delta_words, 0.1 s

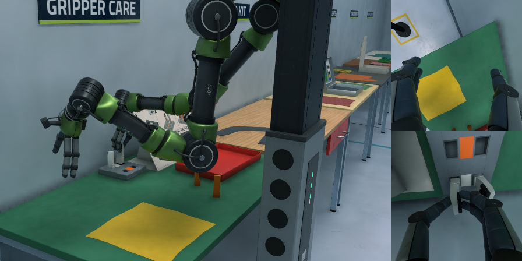R -305 595 1857, -24 97 8, -46 -5 -88, 13, tips 0 -17 144, 12 13 146, -12 13 146. L -369 439 1231, -26 97 4, -50 -17 85, 126, tips 0 75 145, 12 -74 147, -12 -74 147. Base. Camera 697, 1 26 96, 100 -4 0

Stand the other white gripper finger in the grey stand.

R down 6 tipaway 0 close 13t500511496i500491496m500490496 L right 0 B500500500
